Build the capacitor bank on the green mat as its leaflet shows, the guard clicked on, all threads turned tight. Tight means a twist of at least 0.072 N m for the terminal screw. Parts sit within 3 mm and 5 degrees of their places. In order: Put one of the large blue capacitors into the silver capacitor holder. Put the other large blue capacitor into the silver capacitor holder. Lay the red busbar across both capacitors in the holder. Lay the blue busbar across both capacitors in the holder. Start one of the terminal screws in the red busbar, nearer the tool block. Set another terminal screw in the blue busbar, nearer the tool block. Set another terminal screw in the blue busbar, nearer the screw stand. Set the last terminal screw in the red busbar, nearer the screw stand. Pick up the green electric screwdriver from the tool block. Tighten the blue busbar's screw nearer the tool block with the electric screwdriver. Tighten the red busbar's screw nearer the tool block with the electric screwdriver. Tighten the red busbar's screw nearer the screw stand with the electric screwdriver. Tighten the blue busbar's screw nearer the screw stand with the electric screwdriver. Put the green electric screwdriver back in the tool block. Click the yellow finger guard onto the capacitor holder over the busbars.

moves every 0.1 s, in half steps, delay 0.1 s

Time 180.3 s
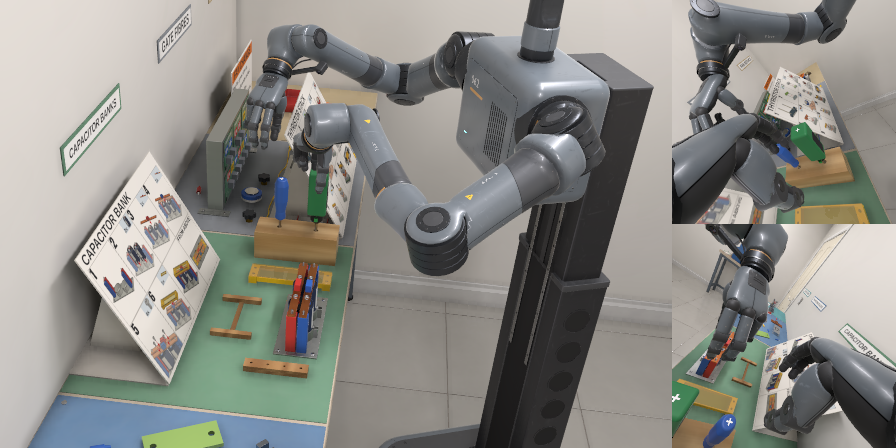C531 R470689643494598479466478408059t517509624i527584625m506584625r487540566e550682714 L500697625499599515521515403062t516492623i527414625m506413625r487460566e545666515

L512508587509540501500
L510508569508532503500
L508504537505518503500
L503500510
hold
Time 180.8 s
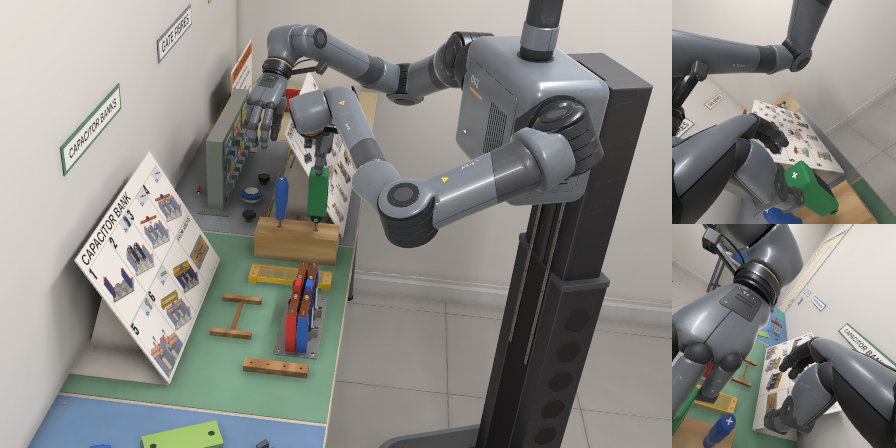C531 R470689643494598479466478408059t517509624i527584625m506584625r487540566e550682714 L503699646502598521488521403062t516492623i527414625m506413625r487460566e537667533

hold
hold
hold
L499518494500498500500
L498536489500496500500e508508486
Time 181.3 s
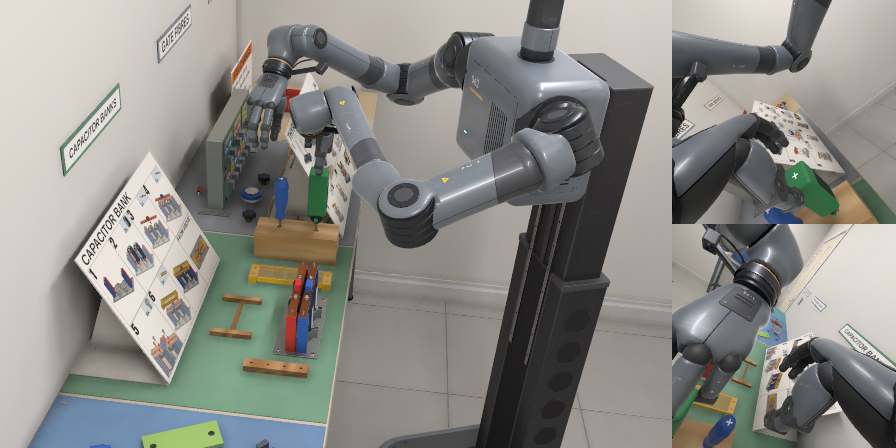C531 R470689643494598479466478408059t517509624i527584625m506584625r487540566e550682714 L503699646502598522488522403062t516492623i527414625m506413625r487460566e537667533

L500542490e507510490
L500538493500498503500e508514496
L500532497
L500526500500500500500
L502516501
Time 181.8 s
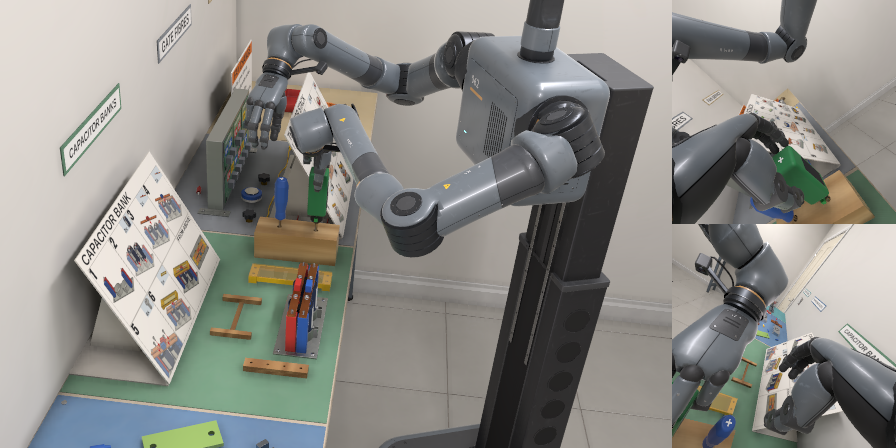C531 R470689643493598479466478408059t517509624i527584625m506584625r487540566e550682714 L502708644500598522490522403062t516492623i527414625m506413625r487460566e539670531

hold
hold
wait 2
Lt500497500i500503500m500503500
Lt500495500i500505500m500505500
Lm500505500
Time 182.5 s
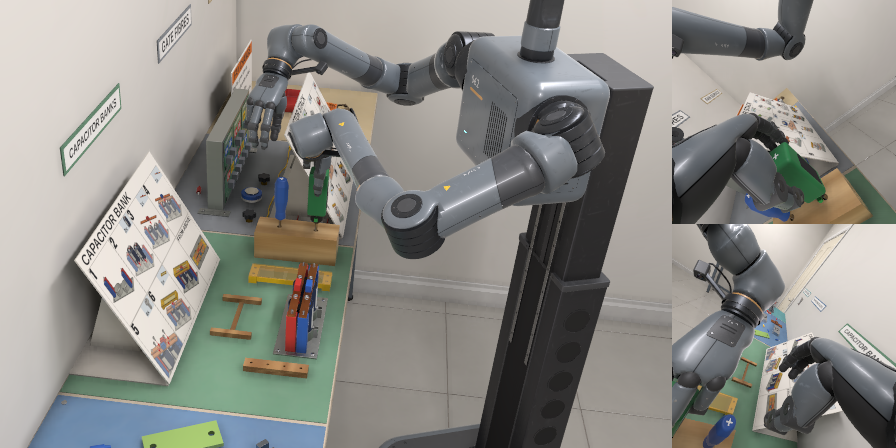C531 R470689643494598479466478408059t517509624i527584625m506584625r487540566e551682714 L502710644501598522490522403061t516492623i527414625m506414625r487460566e539671531

Lt500496500i500505500m500505500
Lt500496500i500505500m500505500
Lt500496500i500505500m500505500
Lt500496500i500505500m500505500
Lt500496500i500505500m500505500
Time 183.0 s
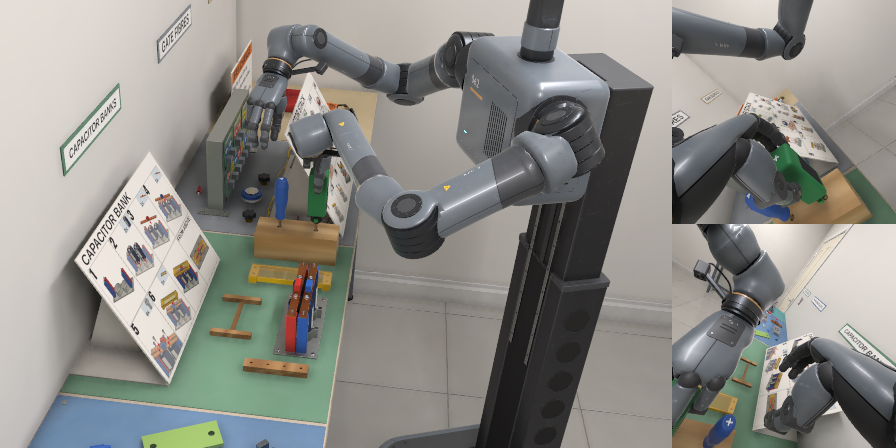C531 R470689643494598479466478408059t517509624i527584625m506584625r487540566e551682714 L502710644501598522490522403047t517485623i526422625m506422625r487460566e539671531

Lt500496500i500505500m500505500
Lt500496500i500500499m500500499
Lt501500500i500501500m500501500
Lt501483497i499509499m500509498r500500499
Lt503467490i499518496m500518494r500500497
Lt505456483i498524493m500523491
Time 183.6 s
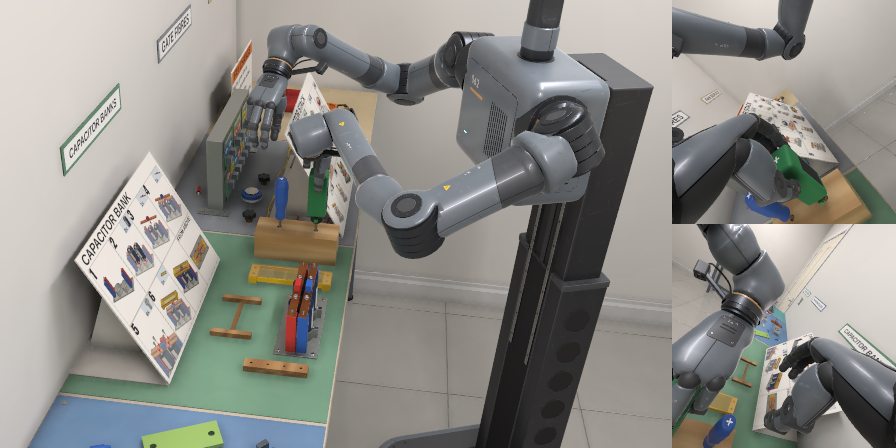C531 R470689643494598479466478408059t517509624i527584625m506584625r487540566e551682714 L502710644501598522490522403039t517481623i526425625m506425625r487460566e539671531

L500496500t505458483r500500497
L500470500t505457482i498525493m500524491r500500497
L500440500r500500497
L500418500t506457482r500500497
R503498500 L502410494502498501500
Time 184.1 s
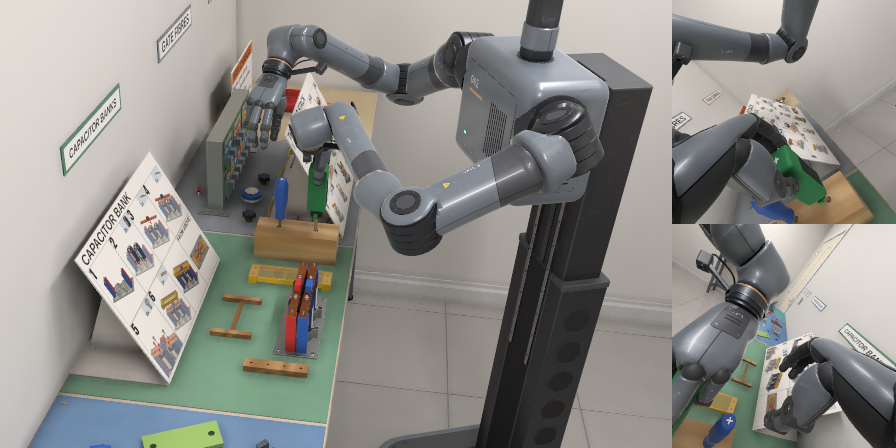C531 R470689643494598479466478408059t517509624i527584625m506584625r487540566e550682714 L502705644501598521490521403036t516479623i526427625m506427625r487460562e538669531

L502416470502490501500r500499497
L499428443501480498500
L499444418501472498500
L498458406501468498500t507456481r500499498
L500474400501468498500
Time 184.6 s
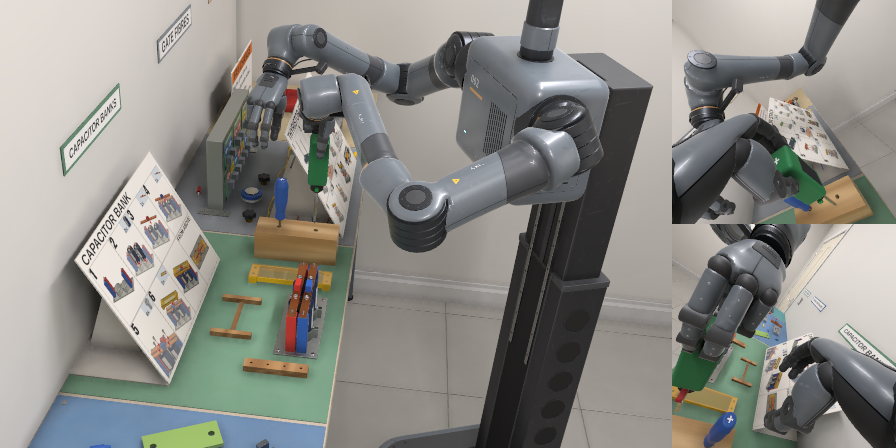C531 R470689643494598479466478408059t517509624i527584625m506584625r487540566e551682714 L502685633498598522503522402036t516480624i526428625m506427625r487459558e540662519

L498484398500466500500e559490417
L498492398498464499500
L498496398498466499500
L500500397500466500500
L500502400501466498500
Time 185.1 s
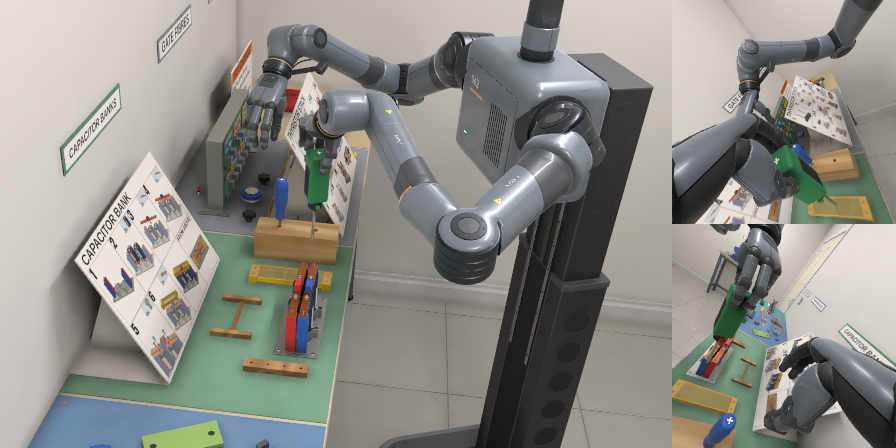C531 R470689643494598479466478408059t517509624i527584625m506584625r487540566e551682714 L501681608493598521531522408036t516480624i526428625m506427625r487458556e557660498

L501510422500474497500
L500516448498482499500
L499512477
hold
L499498502
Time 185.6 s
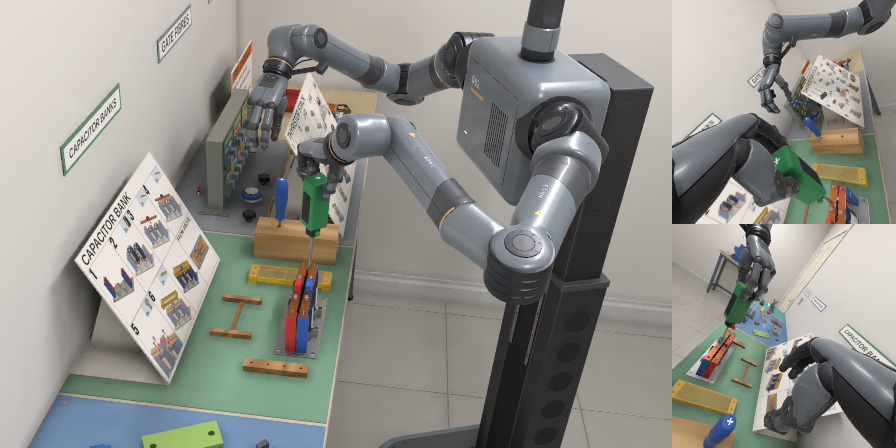C531 R470689643494598479466478408059t517509624i527584625m506584625r487540566e550682714 L501684587489598519553522418036t516480624i526428625m506427625r487458556e572659488

hold
hold
hold
hold
hold
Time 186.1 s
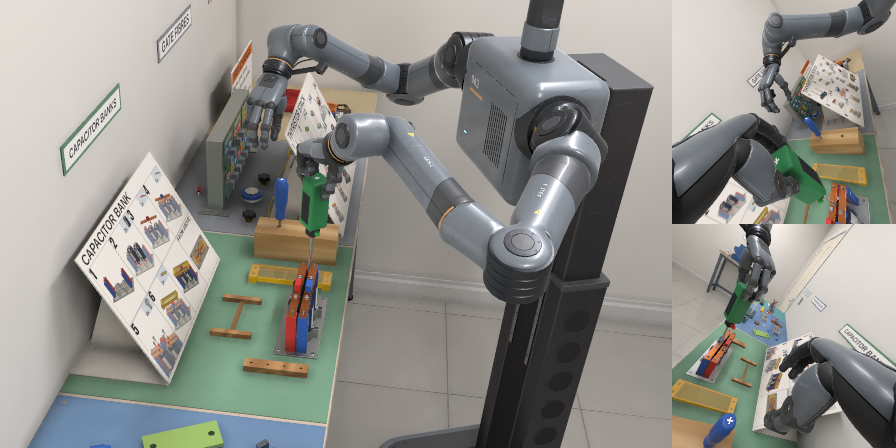C531 R470689643494598479466478408059t517509624i527584625m506584625r487540566e551682714 L500684587489598519553522418036t516480624i526428625m506427625r487458556e572659488

L499500502498500499500
L499502502497500498500
L499502502495500497500
L500502503494500498500
L500502503496500499500
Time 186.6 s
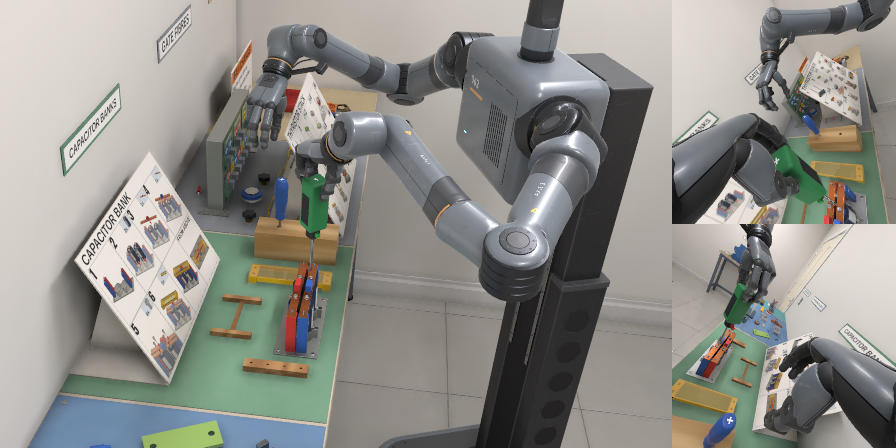C531 R470689643494598479466478408059t517509624i527584625m506584625r487540566e551682714 L500685588491598516553518417036t516480624i526428625m506427625r487458556e571659489

L500502503497500498500
hold
hold
hold
hold
hold
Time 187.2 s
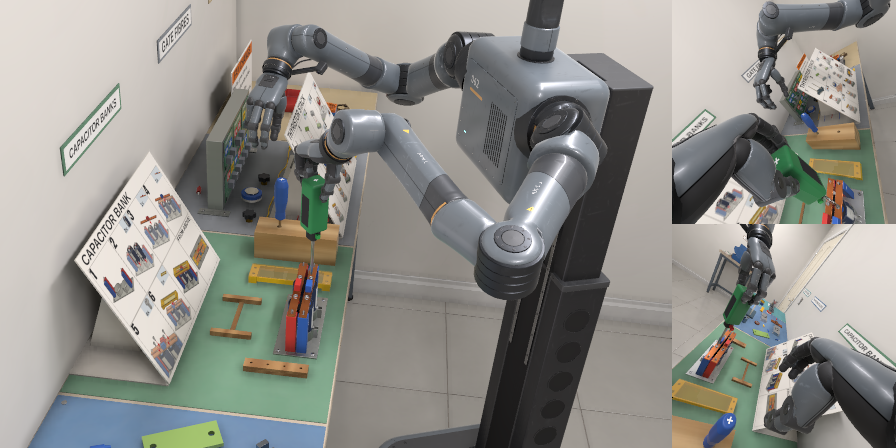C531 R470689643494598479466478408059t517509624i527584625m506584625r487540566e550682714 L500686588492599514553516417036t516480624i526428625m506427625r487458556e569659489

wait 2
L500502500
L500506500
L500508500
L500506500
L501504498
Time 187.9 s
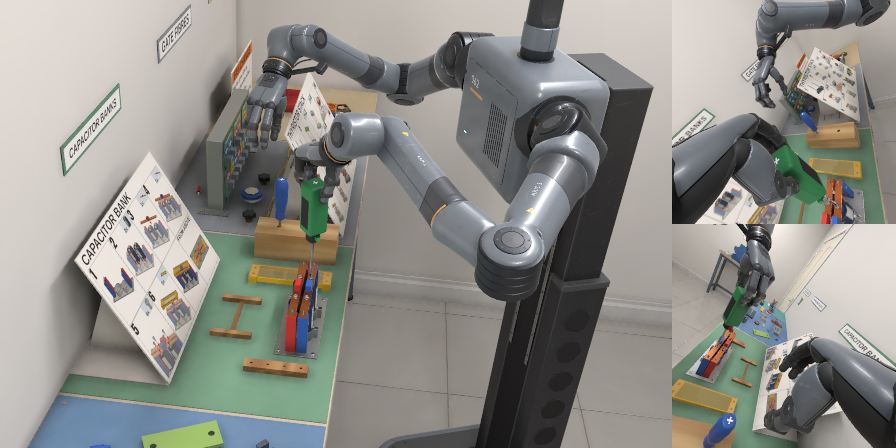C531 R470689643494598479466478408059t517509624i527584625m506584625r487540566e550682714 L500687588492599514553516417036t516480624i526428625m506427625r487458556e569659489

L501504498
hold
L500504500
hold
hold
hold
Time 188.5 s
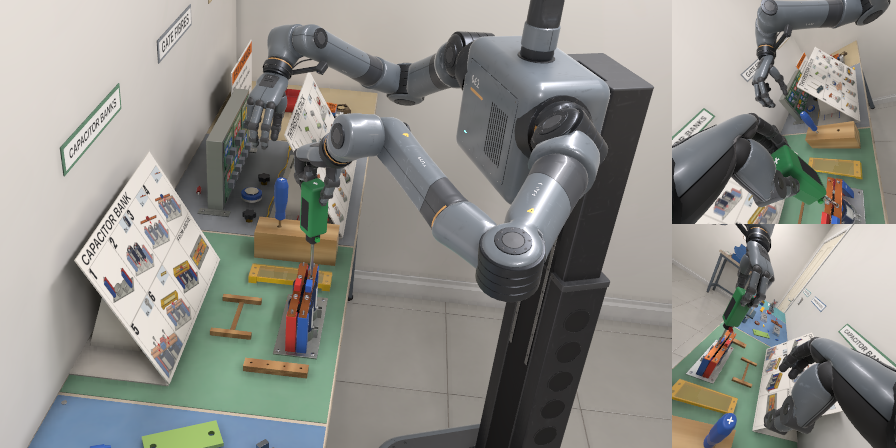C531 R470689643493598479466478408059t517509624i527584625m506584625r487540566e551682714 L500687588491599514553516417036t516480623i526428625m506427624r487458556e569660489

L500506500
L500508500
L501510498498500499500
L501512498
L500514500
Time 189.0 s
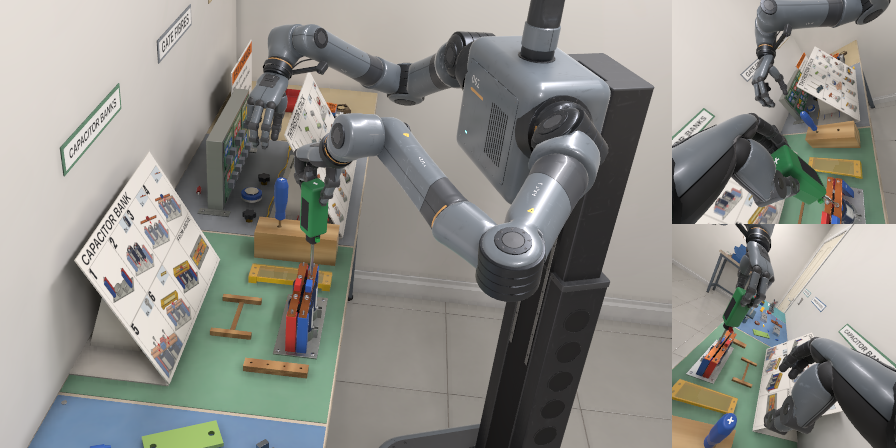C531 R470689643493598479466478408059t517509624i527584625m506584625r487540566e551682714 L500687588491599514553516417036t516480623i526428625m506427624r487458556e569660489

hold
hold
hold
hold
hold
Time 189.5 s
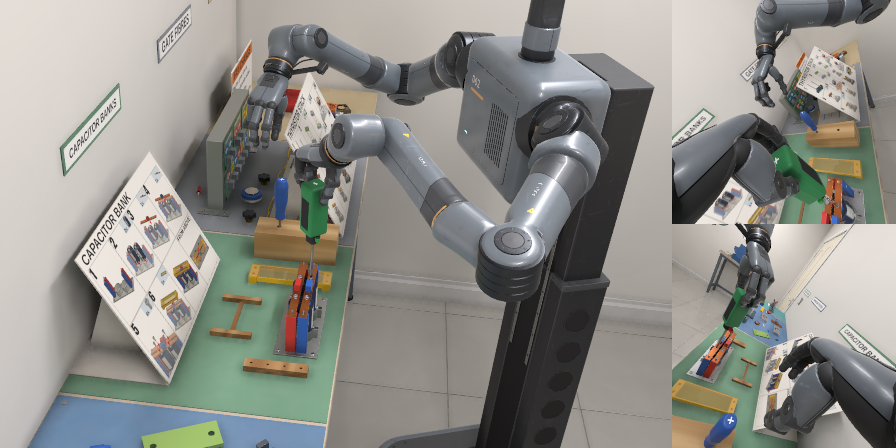C531 R470689643493598479466478408059t517509624i527584625m506584625r487540566e551682714 L500688588491599513553516417036t516479623i526428625m506427624r487458556e569660490

hold
hold
hold
hold
hold
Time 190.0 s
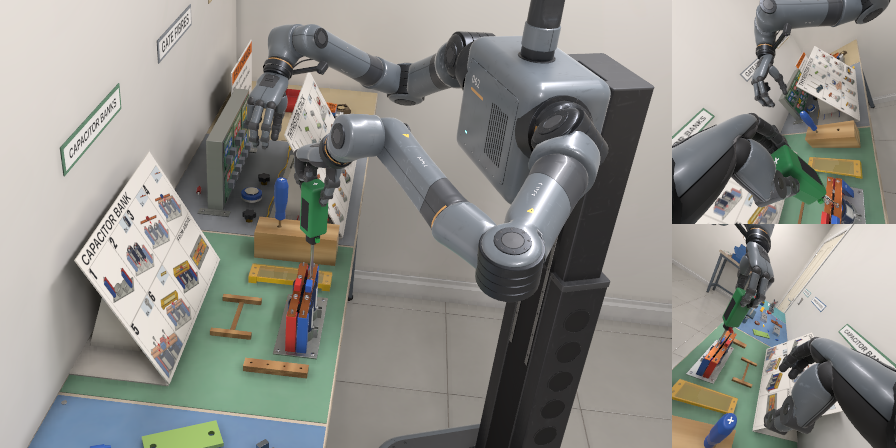C531 R470689643493598479466478408059t517509624i527584625m506584625r487540566e551682714 L500688588491599513553516417036t516479623i526428625m506427624r487458556e569660490

L501512498
hold
hold
L498512499
hold
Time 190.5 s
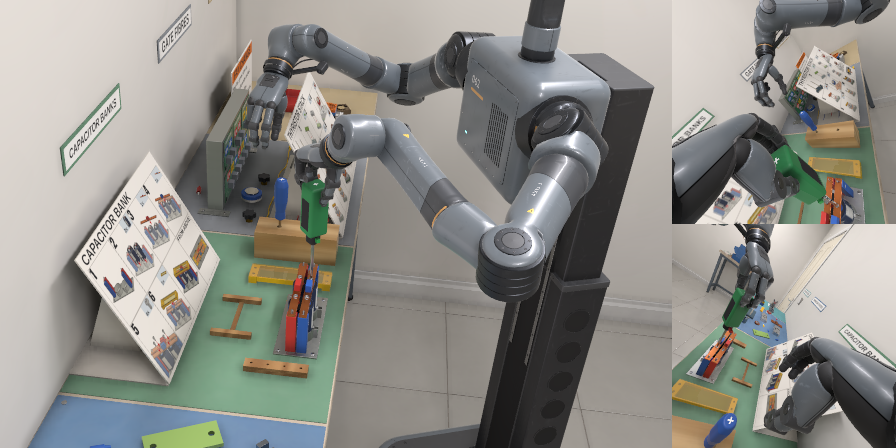C531 R470689643493598479466478408059t517509624i527584625m506584625r487540566e550682714 L500688588491599514553516417036t516479623i526428625m506427624r487458556e569660490

hold
L501512498
hold
L500512497
hold
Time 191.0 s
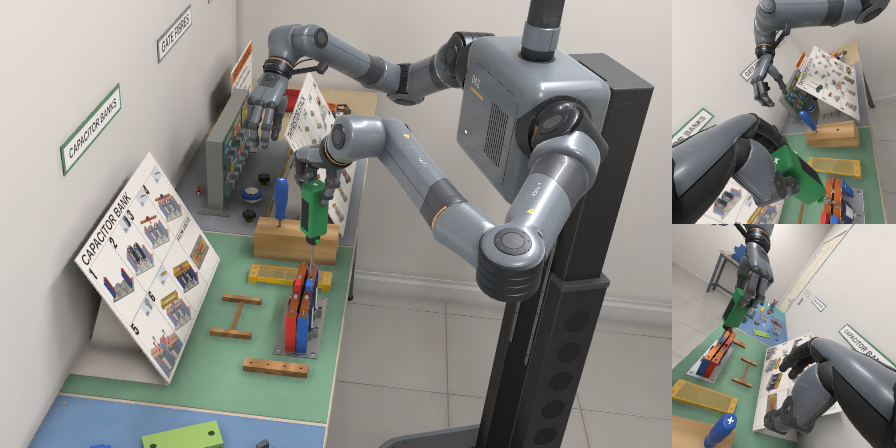C531 R470689643493598479466478408059t517509624i527584625m506584625r487540566e550682714 L500688588491599514553516417036t516479623i526428625m506427624r487458556e569660490

hold
hold
hold
L501512498
hold
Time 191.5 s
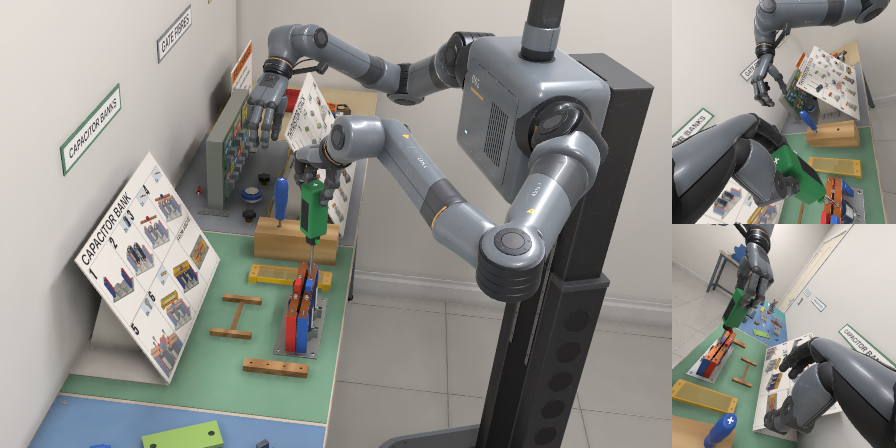C531 R470689643493598479466478408059t517509624i527584625m506584625r487540566e550682714 L500688588491599514553516417036t516479623i526428625m506427624r487458556e569660490

hold
hold
Lt507456481m500522492r500499500
hold
L498512499
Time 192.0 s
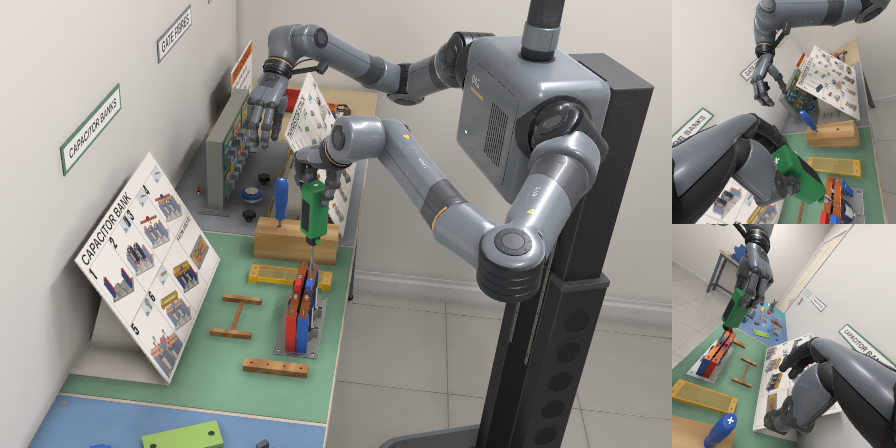C531 R470689643493598479466478408059t517509624i527584625m506584625r487540566e550682714 L500688588491599514553516417036t518480623i526427625m506428624r486458556e569660489

hold
hold
hold
L500512500t500456481i498525492m500519493
hold
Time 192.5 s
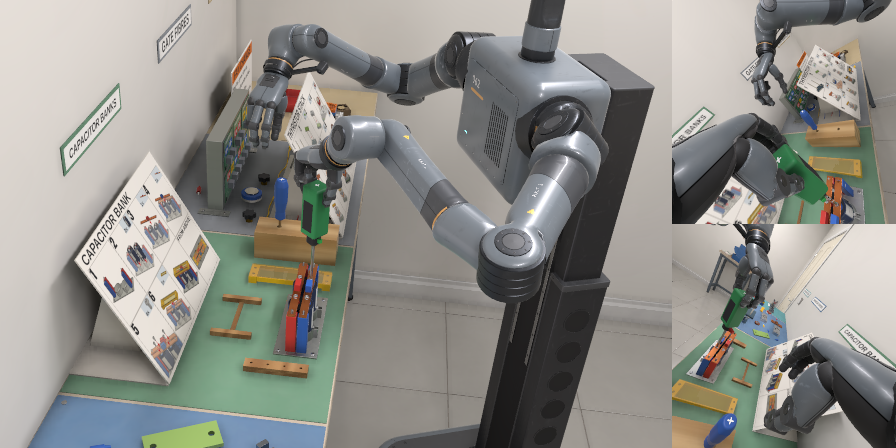C531 R470689643493598479467478408059t517509624i527584625m506584625r487540566e550682714 L500688588491599513554516417035t523480624i526427625m506430624r486457556e569660490

Lt497455481m500517494
Lt492455481m500514495
hold
Lt490455481
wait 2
Lt489455481
hold
Lt488455481
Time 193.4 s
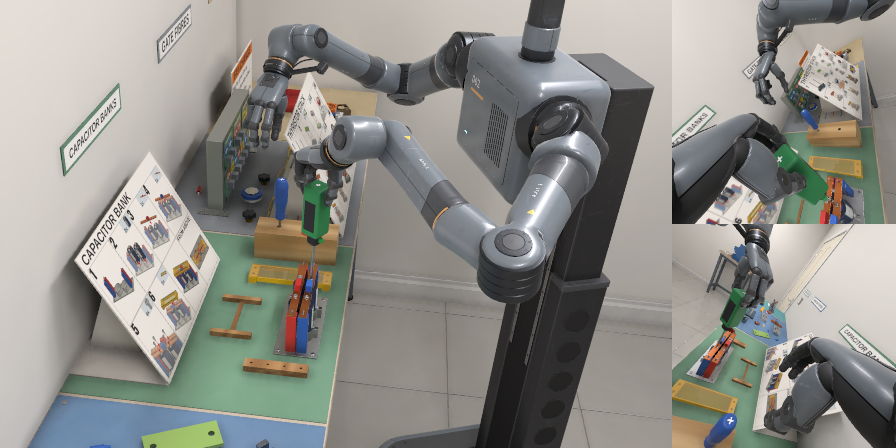C531 R470689643493598479466478408059t517509624i527584625m506584625r487540566e550682714 L500688588491599514556516418034t527480623i526426625m506432624r486457556e570660489

hold
L500512500500504500500t487455480
L500506500500488500500
L500502500499474502500
L499498502499472502500t489456480i499525492m500517494
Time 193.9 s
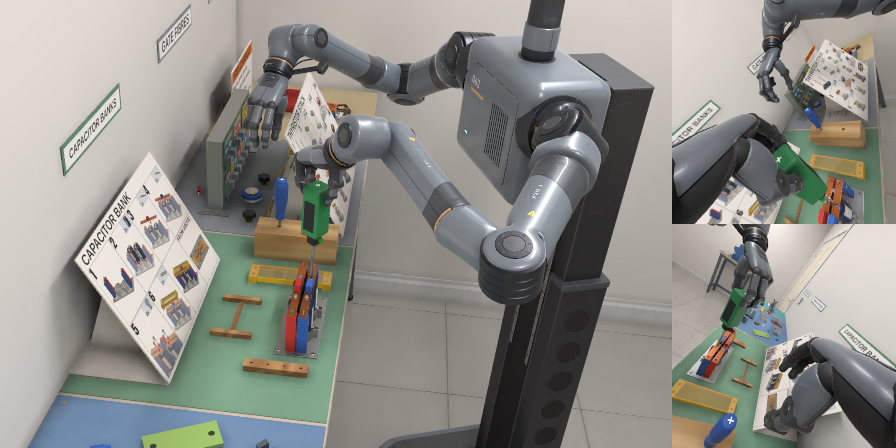C531 R470689643493598479466478408059t517509624i527584625m506584625r487540566e551682714 L500688588490599513563516424035t521480623i526426625m506430624r486457556e570661489

L497494500499476502500
L498492499499482502500t494457481i499525492m500520492
L500490497499488502500
L501490498499494502500
L502492501499496502500t500457482i499523493m500522492
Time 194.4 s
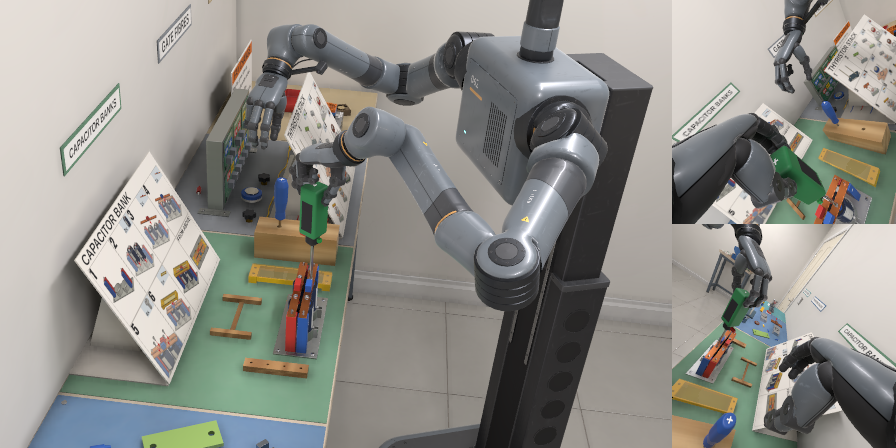C531 R470689643494598479466478408059t517509624i527584625m506584625r487540566e550682714 L500688588488599510579516441035t512480623i526428624m506427625r486457556e570665491

hold
L502492501500500500500
L502492501498500499500
L502492501497500500500t503457482i499522493
L500492500499500502500
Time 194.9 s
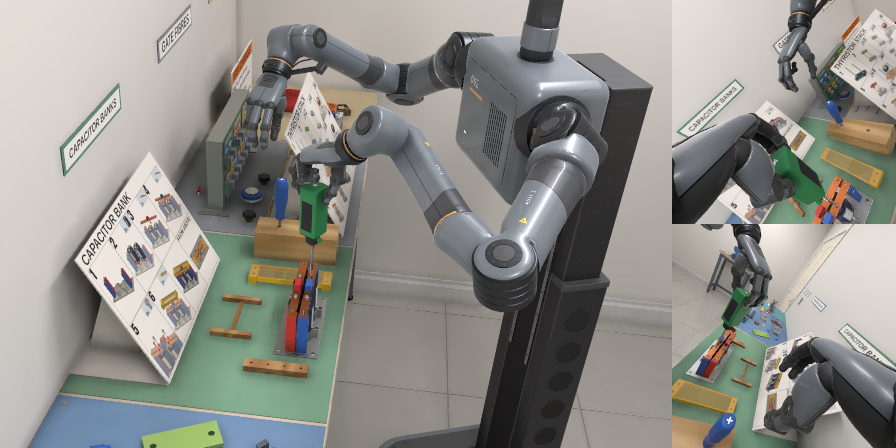C531 R470689643494598479466478408059t517509624i527584625m506584625r487540566e550682714 L500687588487599510582516444035t511480623i526429624m506427625r486457556e569666492

hold
L503494500498500499500t505456482i499522493
hold
hold
L503494500t506456482
hold
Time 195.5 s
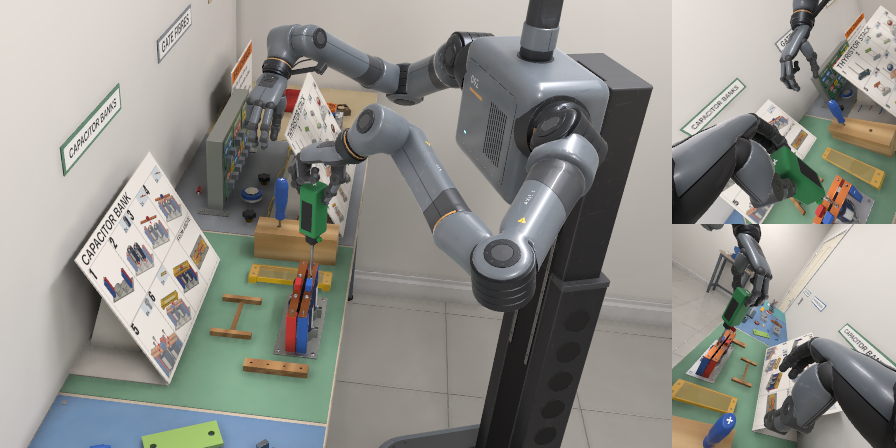C531 R470689643494598479466478408059t517509624i527584625m506584625r487540566e550682714 L500687588487599509583516446035t511480623i526429624m506427625r486457556e569666492

hold
L502494501t507456482m500523491
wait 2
Lt508456482
L503494500499500502500
hold
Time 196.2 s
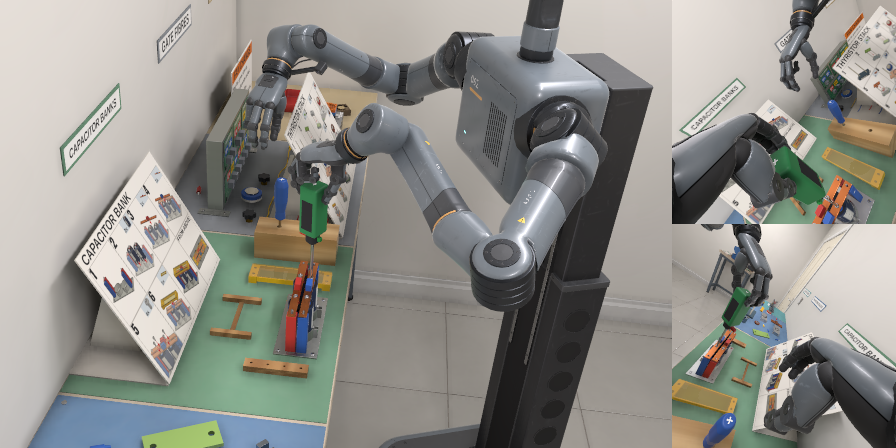C531 R470689643494598479466478408059t517509624i527584625m506584625r487540566e550682714 L500687588487599509583516446036t512480623i526429624m506427625r486457556e569666492

L503494500500498500500
Lt508456482
hold
hold
Lt509456482
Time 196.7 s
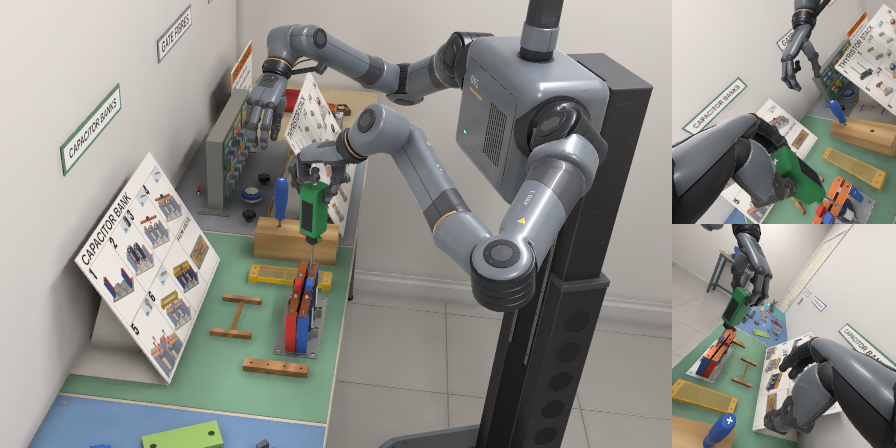C531 R470689643494598479466478408059t517509624i527584625m506584625r487540566e550682714 L500687588487599509583516447036t513480623i526429624m506427625r486457556e569666492

hold
hold
L502498501498504499500
L499496502498508499500
L496494499500510500500
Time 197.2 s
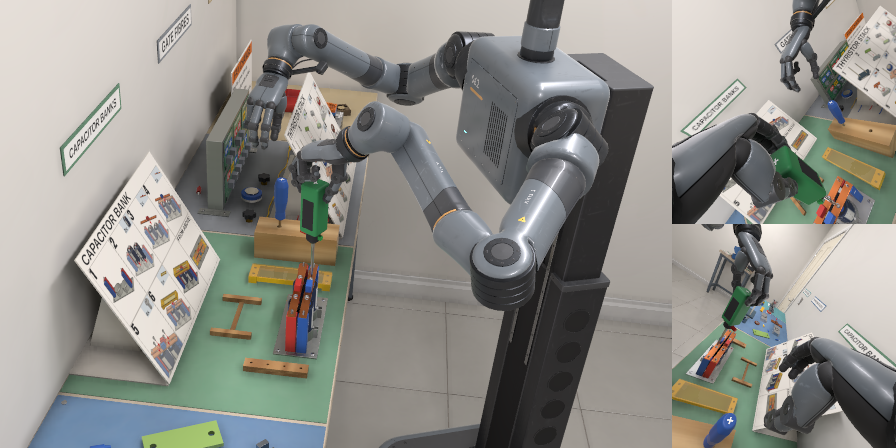C531 R470689643493598479466478408059t517509624i527584625m506584625r487540566e550682714 L500687588487599509582516445036t514480623i526429624m506427625r486457556e568666492

L496494499500512500500t509455481
L497494500500512500500
L499494502500512500500
L497494500500512500500
L497496500501510498500
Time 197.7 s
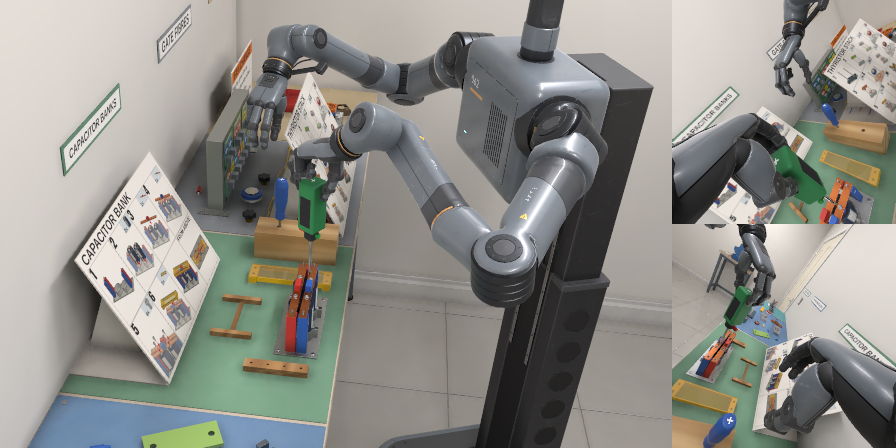C531 R470689643494598479466478408059t517509624i527584625m506584625r487540566e551682714 L499686588488599510576516436036t515480623i526428624m506427625r486457556e568664491

L496496502501510498500
L496496502500512500500
L494494501500512500500e495484497
L494494501500512500500
L496496499500512500500
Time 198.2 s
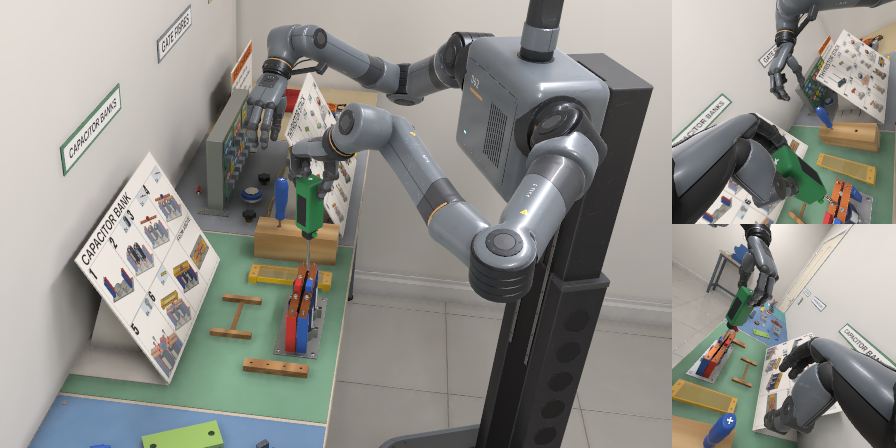C531 R470689643494598479466478408059t517509624i527584625m506584625r487540566e550682714 L497685589490599511569515429036t515480623i526428624m506428625r486457556e567661491

L494496501500510500500t509455481
L494498501500510500500
L494498501500512500500
L493498503500512500500
L493498503500512500500
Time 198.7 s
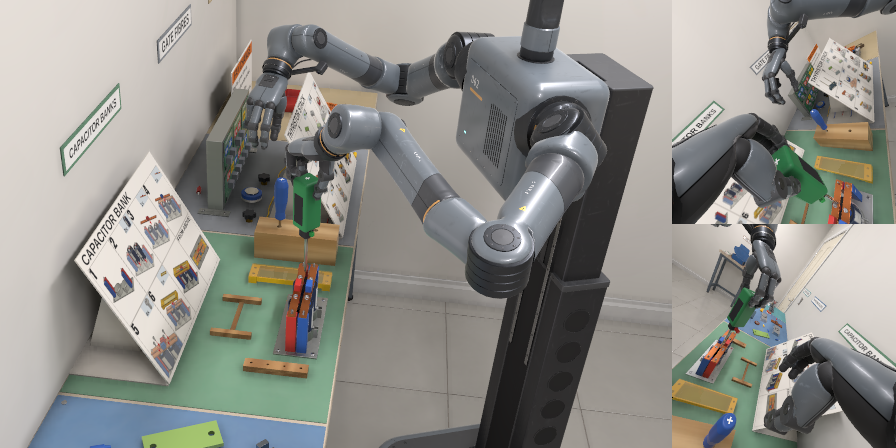C531 R470689643494598479466478408059t517509624i527584625m506584625r487540566e550682714 L496685589491599512560515422036t518481623i526428624m506429625r486457556e566659491

L494498501500512500500
L494496501500510500500m500520492
hold
hold
hold
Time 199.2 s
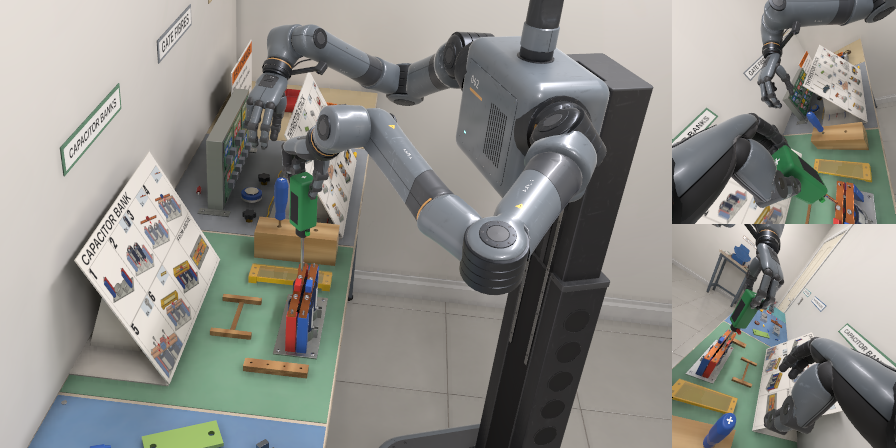C531 R470689643494598479466478408059t517509624i527584625m506584625r487540566e550682714 L494685589492599513554515417036t518481623i526428624m506429625r486457556e564659492

hold
hold
L500498500
Lt505455481
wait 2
L500500497
L499504494
L497506493
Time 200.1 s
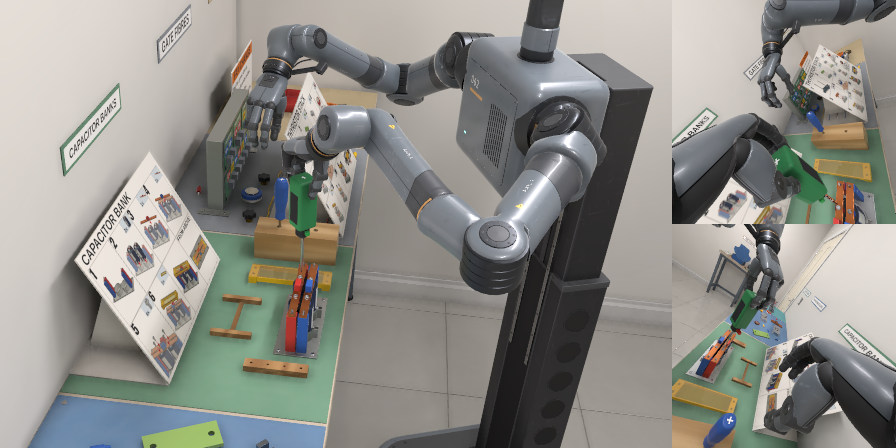C531 R470689643494598479466478408059t517509624i527584625m506584625r487540566e550682714 L494685589492599513554515417036t517481623i526428624m506428625r486457556e564659492

L496504495
hold
L500498500
L503500500
L503504500
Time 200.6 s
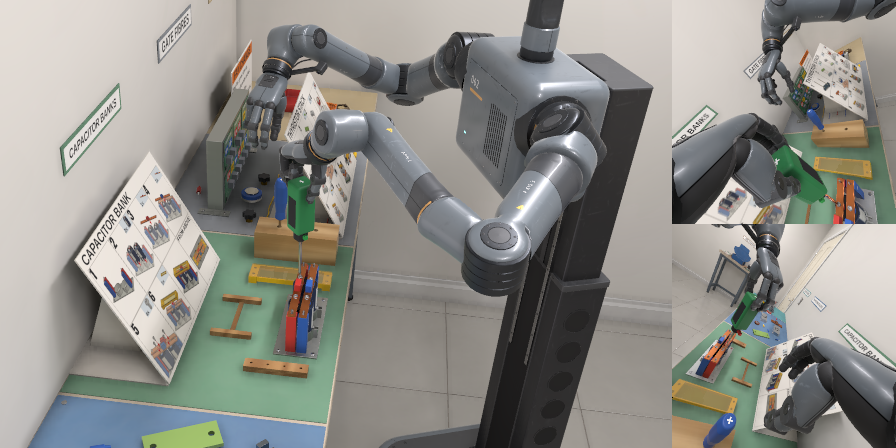C531 R470689643494598479466478408059t517509624i527584625m506584625r487540566e550682714 L493687588492599513554515417036t517481623i526428624m506428625r486457556e565659492

L500506500
L500504500
hold
hold
L500502500t504455481
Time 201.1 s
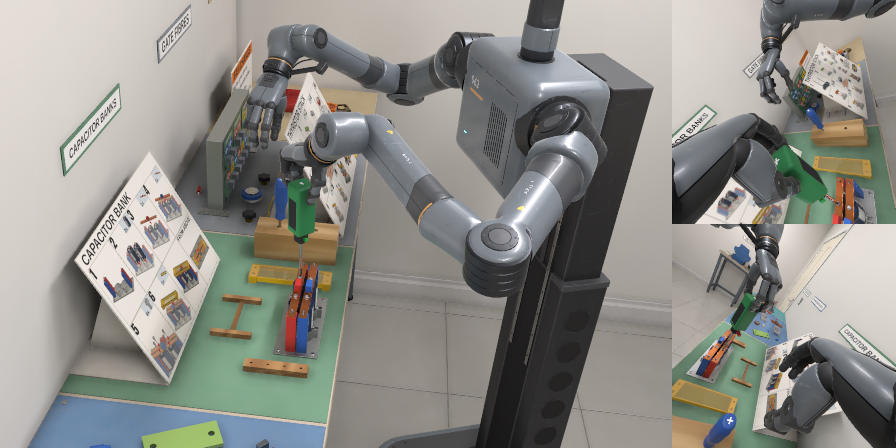C531 R470689643493598479466478408059t517509624i527584625m506584625r487540566e550682714 L493688588492599513554515417036t517481623i526428624m506428625r486457556e565660492

hold
hold
hold
L500504500
L500508500
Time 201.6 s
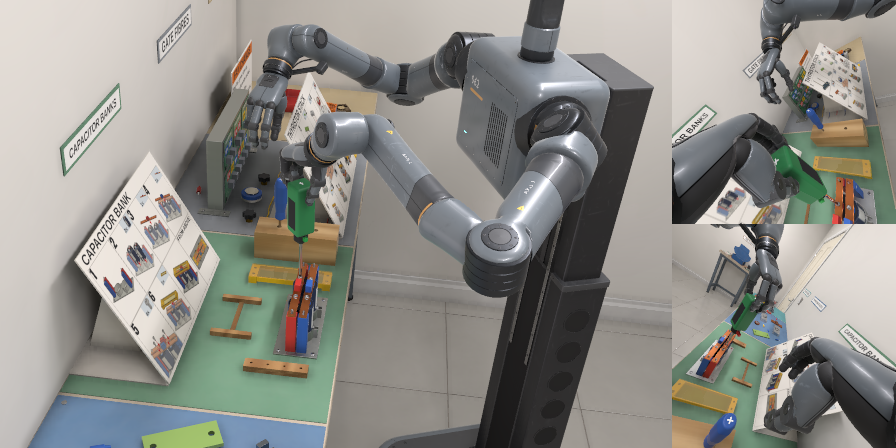C531 R470689643493598479466478408059t517509624i527584625m506584625r487540566e550682714 L493688588492599513554515417036t516480623i526428624m506428625r486457556e565660492

L500510500
L501512498
hold
L498512499
hold
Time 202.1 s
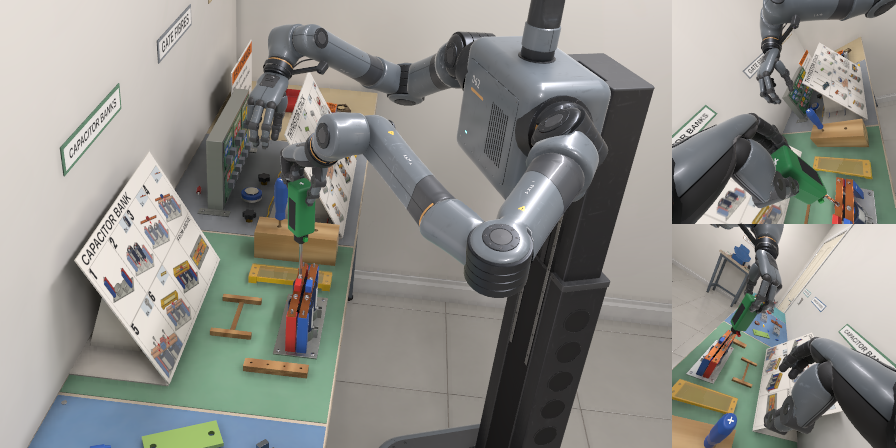C531 R470689643493598479466478408059t517509624i527584625m506584625r487540566e550682714 L493688588492599513554516417036t515480623i526428624m506428625r486457556e565660492

hold
hold
Lt508455481
L500512497
hold
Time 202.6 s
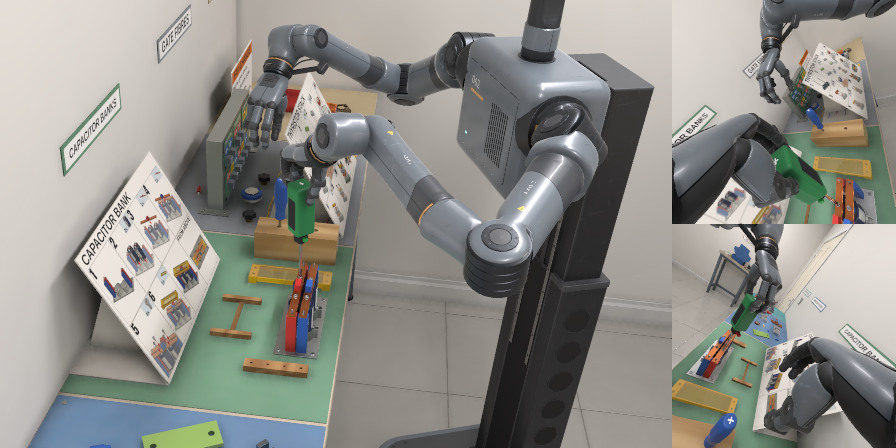C531 R470689643493598479466478408059t517509624i527584625m506584625r487540566e550682714 L493688588492599513554516417036t516480623i526428624m506428625r486457556e565660492

hold
L500512500
hold
hold
L498512499
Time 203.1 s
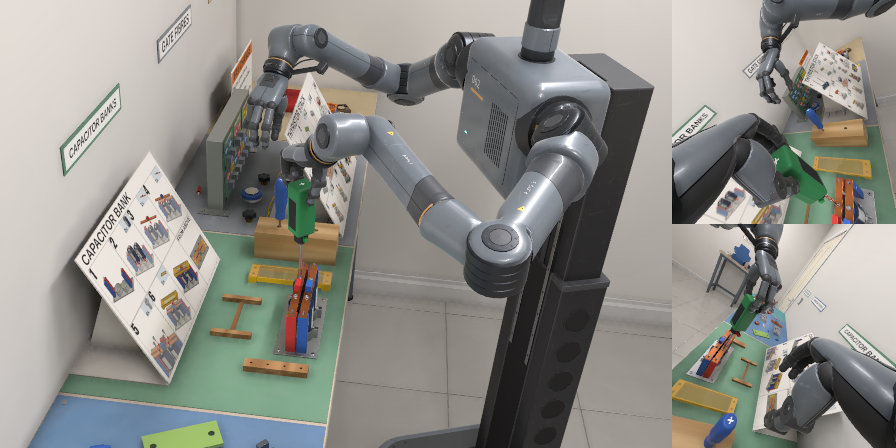C531 R470689643493598479466478408059t517509624i527584625m506584625r487540566e550682714 L493688588492599513554516417036t516480623i526428624m506428625r486457556e565660492

hold
hold
L500512497
hold
hold
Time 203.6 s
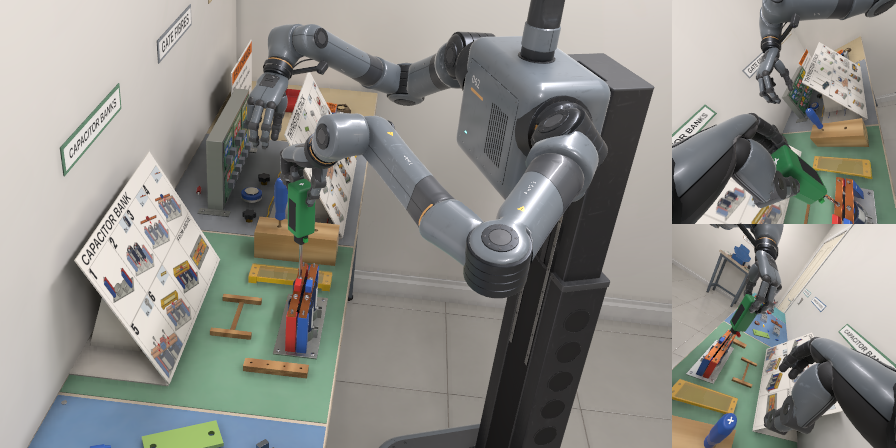C531 R470689643493598479466478408059t517509624i527584625m506584625r487540566e550682714 L493688588492599513554515417036t516480623i526428624m506428625r486457556e565660492

hold
L498512499
hold
hold
hold
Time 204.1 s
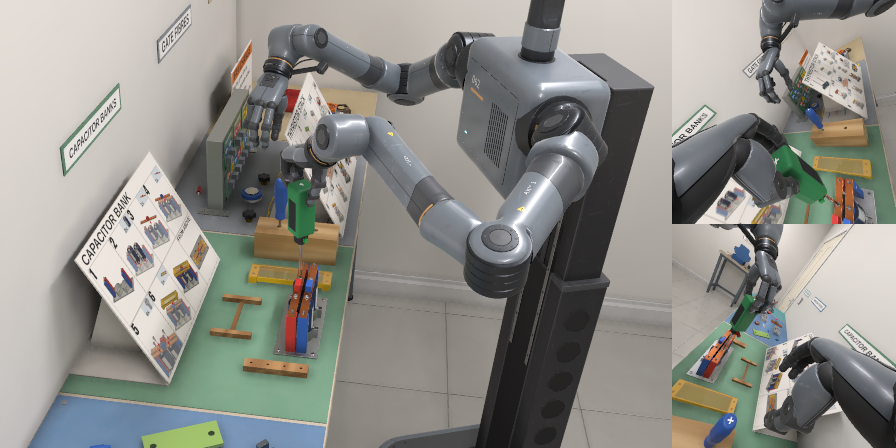C531 R470689643493598479466478408059t517509624i527584625m506584625r487540566e550682714 L493688588492599513554516417036t516480623i526428624m506428625r486457556e565660492

hold
hold
hold
hold
L500512497
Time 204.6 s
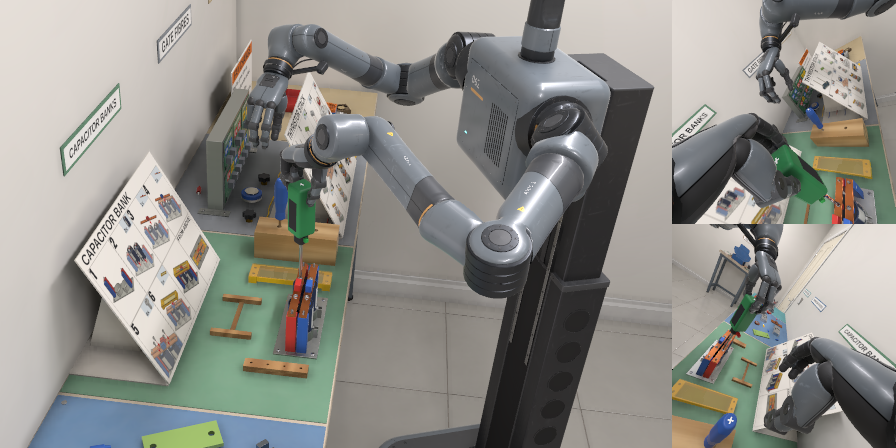C531 R470689643493598479466478408059t517509624i527584625m506584625r487540566e550682714 L493689588492599513554515417036t518480623i526427624m506428624r486457556e565660492

hold
L500512497
Lt502456482i498525493
hold
Lt499456482
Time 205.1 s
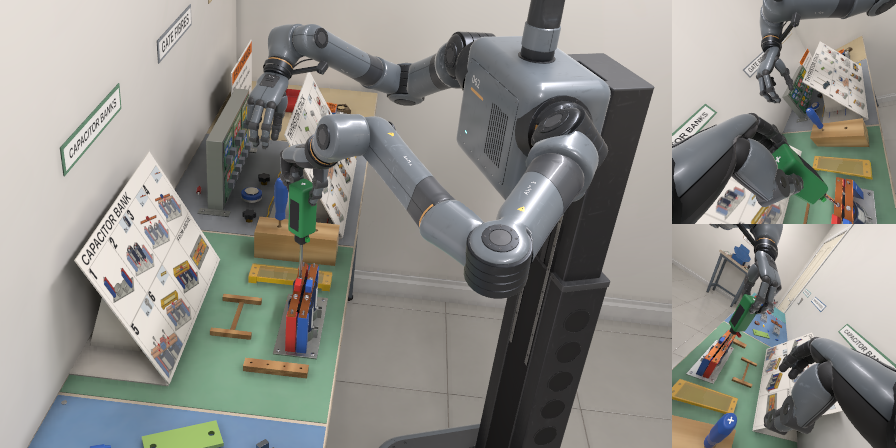C531 R470689643493598479466478408059t517509624i527584625m506584625r487540566e550682714 L493689589492599513555516418035t523479623i526426625m506429624r486457556e565660492

hold
Lt493456482m500517494
hold
L498514499t492456481
hold
Lt491456481i498526492
hold
Lt490456481i498526492
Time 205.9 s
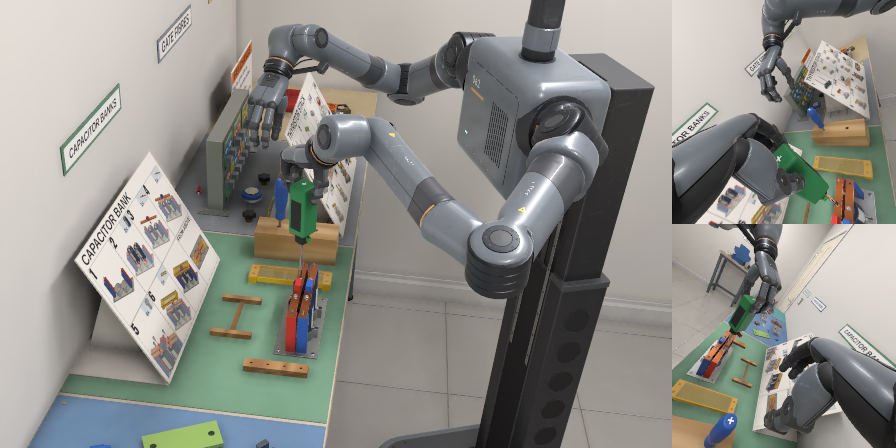C531 R471689643493598479467478408059t517509624i527584625m506584625r487540566e550682714 L493689588492599513556516419035t525479623i526426625m506430624r486457556e565661492

hold
hold
L500508497500494500500t490456481i498526492
L500502497500480500500
L500498497499476502500t490457481i499526492
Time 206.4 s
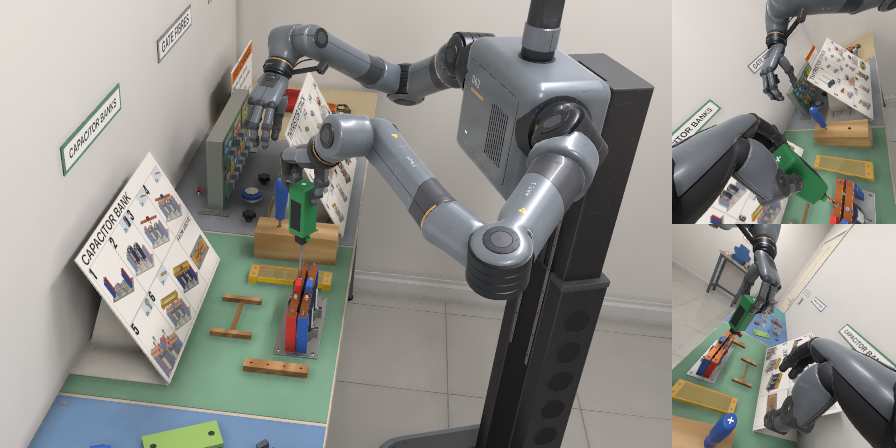C531 R470689643493598479466478408059t517509624i527584625m506584625r487540566e550682714 L494689588491599513561516423035t522479623i526426625m506429624r486457556e566661492

L500494497499478502500
L500492497499482502500t494457482i499525493m500521492
L500492497499486502500
L498492499499492502500
L500492500499496502500t501457482i499523493m500522491
